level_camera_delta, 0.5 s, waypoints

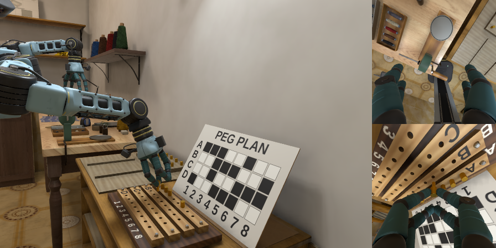R -60 283 734, 42 90 -9, 22 0 98, 7, tips 19 -12 130, 19 11 131, -19 6 128, -19 -5 129. L -572 43 1338, 0 100 0, 84 0 -55, 112, tips 19 66 131, 19 -66 131, -19 -66 131, -19 66 131. Base. Camera 383, 1 15 99, 100 -4 0

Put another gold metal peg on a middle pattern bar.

R501508499500500500493t500510495i500482492m500488495r500513494 L500500500 B500500500
